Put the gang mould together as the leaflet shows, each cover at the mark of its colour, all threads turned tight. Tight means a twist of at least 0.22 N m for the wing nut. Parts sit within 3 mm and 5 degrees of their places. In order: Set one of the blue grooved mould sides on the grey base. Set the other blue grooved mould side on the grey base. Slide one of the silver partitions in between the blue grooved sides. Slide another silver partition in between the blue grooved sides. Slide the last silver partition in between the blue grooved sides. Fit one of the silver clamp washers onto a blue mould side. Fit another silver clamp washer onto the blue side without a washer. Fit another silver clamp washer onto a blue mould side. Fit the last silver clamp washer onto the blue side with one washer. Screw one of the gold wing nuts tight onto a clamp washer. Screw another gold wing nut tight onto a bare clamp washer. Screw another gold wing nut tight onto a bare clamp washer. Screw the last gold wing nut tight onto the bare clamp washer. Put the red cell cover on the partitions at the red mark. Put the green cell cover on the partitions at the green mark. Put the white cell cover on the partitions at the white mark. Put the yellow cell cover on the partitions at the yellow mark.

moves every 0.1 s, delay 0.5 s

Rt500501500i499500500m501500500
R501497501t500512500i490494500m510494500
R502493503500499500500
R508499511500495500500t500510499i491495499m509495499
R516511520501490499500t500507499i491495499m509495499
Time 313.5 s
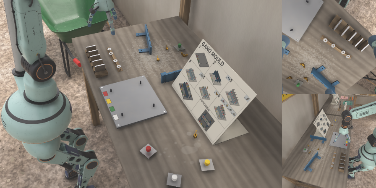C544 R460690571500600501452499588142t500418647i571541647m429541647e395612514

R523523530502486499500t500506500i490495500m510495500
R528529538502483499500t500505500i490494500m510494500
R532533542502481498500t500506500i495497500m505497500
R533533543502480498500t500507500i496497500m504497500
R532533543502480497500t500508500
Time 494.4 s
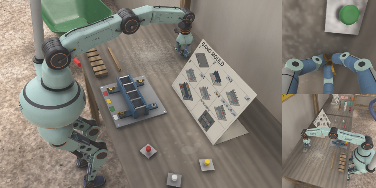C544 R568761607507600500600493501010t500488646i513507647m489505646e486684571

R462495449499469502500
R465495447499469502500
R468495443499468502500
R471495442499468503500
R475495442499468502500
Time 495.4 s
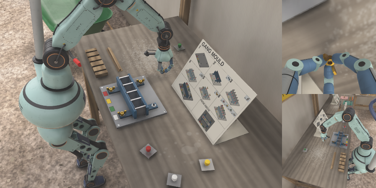C544 R533754556503600503549496587010t500488646i513507647m489506646e464636545

R490495444500471501500
R492497453500476501500
R496503470499484500500
R498511486499492500500
R499511495
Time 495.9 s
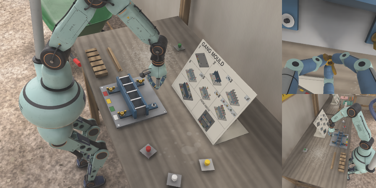C544 R523751523500600504490496599010t500488646i513507647m489506646e459630532

hold
hold
hold
R501502500500500501500
R501505500501500502500
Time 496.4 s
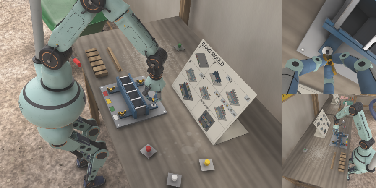C544 R519752502498600504454496589010t500488646i513507647m489506646e460631523

R501507500501500502500
R501507500501500501500
R501506500
R501505499500504500500
R500503499500524500500
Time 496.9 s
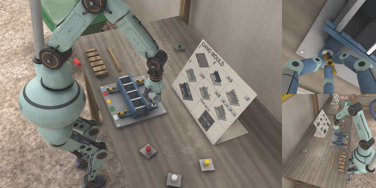C544 R519753501498600504454496589010t500488646i513507647m489506646e461632522

R499502500500544500500
R499501500500553500500t501511494i481492489m515493491
R499501500500555500500
R498501500500556500500
R499501501500551500500
